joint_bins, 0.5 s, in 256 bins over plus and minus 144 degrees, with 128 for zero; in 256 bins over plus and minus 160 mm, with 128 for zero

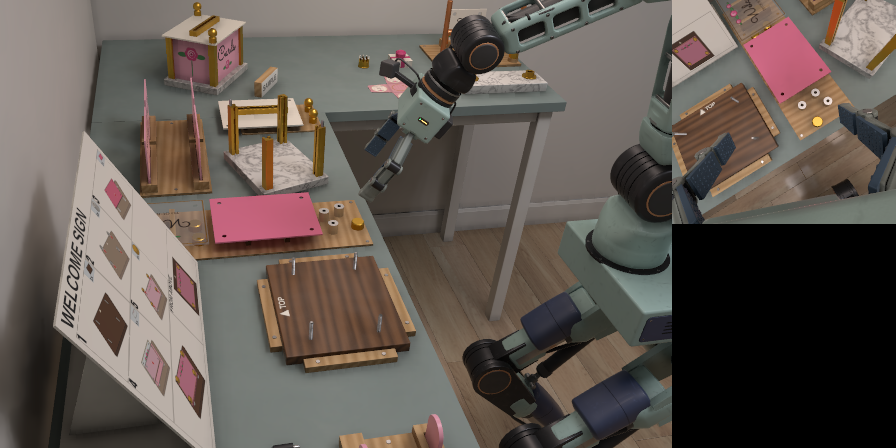R joints 5 -2 -2 118 -11 34 -162, 516 -91 159, 48 -17 -86, -31 -95 1, 138. Torso joints 187. Base. Camera 823 893 761, -21 -80 -57, -97 21 6

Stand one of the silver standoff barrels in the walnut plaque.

127 135 127 131 113 121 151 164 128 128 128 128
